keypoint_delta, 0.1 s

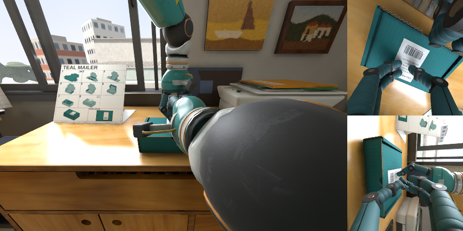R 6 118 266, -19 29 94, -7 -96 28, 13, tips 0 -15 145, 12 15 147, -12 15 147. L 9 157 350, 0 100 3, -91 1 -42, 12, tips 0 15 145, 12 -15 147, -12 -13 146. Base. Head 0 23. Camera 229, 0 39 92, 100 0 0

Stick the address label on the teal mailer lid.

R500501504500496501500504499t500501499i500499500m500500500 L498513501496501498504501502t500500501i500497501m500494502 E500499
